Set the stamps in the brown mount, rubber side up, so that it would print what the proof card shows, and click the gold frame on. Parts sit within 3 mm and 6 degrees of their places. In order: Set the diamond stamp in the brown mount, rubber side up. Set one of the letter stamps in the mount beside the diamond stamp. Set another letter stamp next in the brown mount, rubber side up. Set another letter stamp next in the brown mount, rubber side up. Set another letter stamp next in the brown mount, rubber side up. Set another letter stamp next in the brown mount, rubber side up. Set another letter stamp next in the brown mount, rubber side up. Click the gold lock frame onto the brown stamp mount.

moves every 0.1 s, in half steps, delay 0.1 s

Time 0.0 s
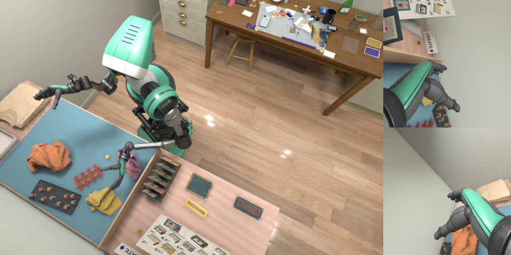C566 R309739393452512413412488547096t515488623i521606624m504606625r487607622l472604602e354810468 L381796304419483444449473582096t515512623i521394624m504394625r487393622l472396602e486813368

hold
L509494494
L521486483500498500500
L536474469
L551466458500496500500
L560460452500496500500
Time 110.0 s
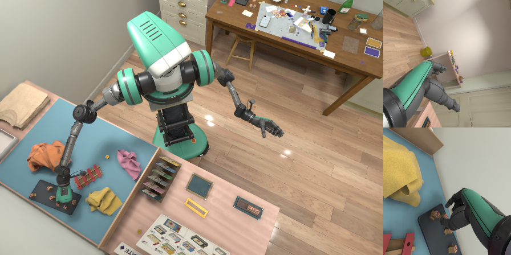C566 R320829279472593477527484405016t515525624i515569625m507544574r490540566l479539560e350763388 L608764356528483406407473477096t515512623i521394624m504394625r487393622l472396602e558794472

R494532498500496500500
R498536499
R500528500t500502500i500498500
R500520500r500500499
R500516500t501507499i501493499m500500498r500501498l500500498
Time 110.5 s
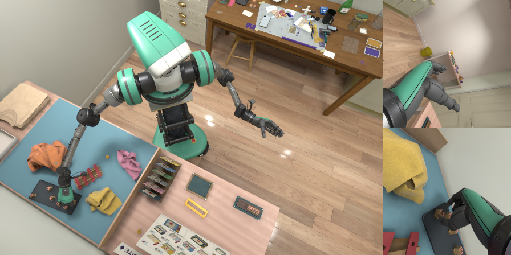C566 R319835278473593476528484405016t515525624i515568625m507544574r490540566l479539560e354769386 L608764356528483406407473477096t515512623i521394624m504394625r487393622l472396602e558794472

R500514500t500504500i500497500m499500500r500501500l501500500
R500510500t500503500i500497500
R500504500t499502501i499498501m500500501r500500501l500500501
Rt500503500i500497500
Rt499504500i500495500
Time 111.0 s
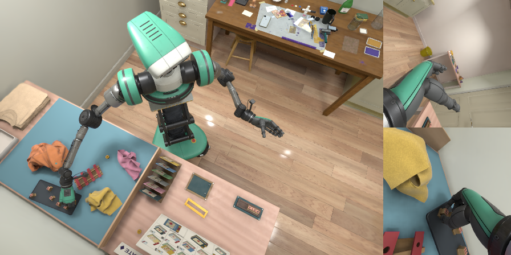C566 R319838278473593476528484405008t515531624i515563625m506544574r490541566l479539560e355771385 L608764356528483406407473477096t515512623i521394624m504394625r487393622l472396602e558794472

Rt500503500
R500490500t500506498i501494498m500500499r500500499l500500499
R499480502t502513496i502488496m500500497r500500497l500500497
R497462501t502518494i503484494l501500497
R500452500t502517494m500500497r500500497
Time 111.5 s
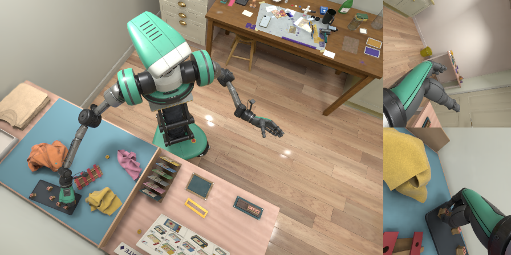C566 R319836278473593476528484405004t515533624i516560625m506544573r490540565l478539559e354770386 L608764356528483406407473477096t515512623i521394624m504394625r487393622l472396602e558794472

R503464499t502517494i503484494m500500497r500500497l501501498
Rm500500497l501500498
Rm500500497r500500497l500500498
Rm500500497l500500498
R500498500m500500497r500500497l500500498
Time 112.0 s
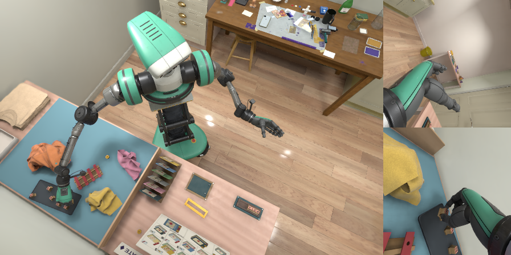C566 R320830278473593476528484405003t515534624i517560625m507544568r491540561l479540555e351766388 L608764356528483406407473477096t515512623i521394624m504394625r487393622l472396602e557794472

R503482502500496500500
R511464505500492500500m500500497r499501498l500501498
R525456510501484498500
R540458516503476499500
R552458517503470499500t503516495m500501499r500501499l500501499
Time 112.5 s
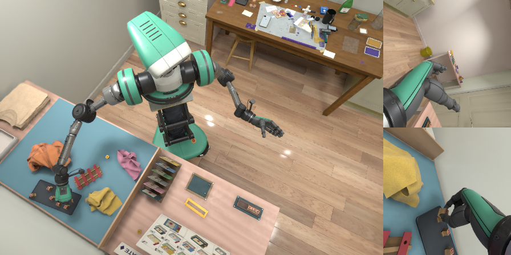C566 R322824279475593475534484407003t515534624i517560625m507544564r490541557l479541552e349762390 L608764356528483406407473477096t515512623i521394624m504394625r487393622l472396602e557794472

R561458518501466498500e489490526
R566456517499462497500e493496524
R571454517498462499500r500502499
R575456518499462497500
R576462521501462498500
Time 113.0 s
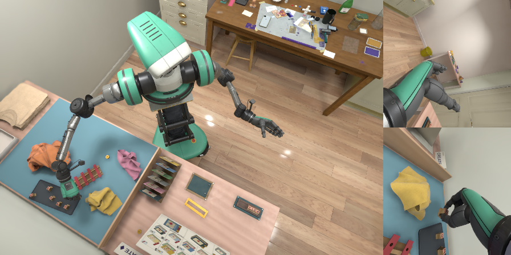C566 R339813284484594469561484422004t516533624i517560625m507545563r490542556l478542551e346760397 L608764356528483406407473477096t515512623i521394624m504394625r487393622l472396602e558794472

R581470524501462498500
R587480526500462500500e500506510
R588486527500460500500e501504506
R587488526500462500500
R577490522500466500500
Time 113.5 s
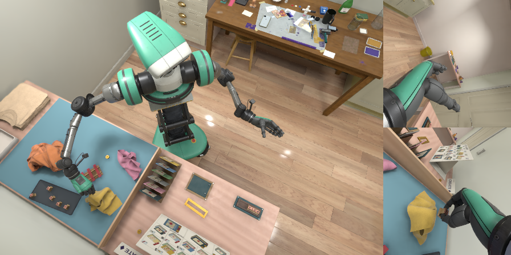C566 R361805290495593465584485448004t516533624i517560625m507545563r490543556l478542551e346762400 L608764356528482406407473477096t515512623i521394624m504394625r487393622l472396602e557794472

R566492514500470500500
R552492509500476500500e499490487
R539494507501482498500e498488489
R519498504501490498500
R506500502
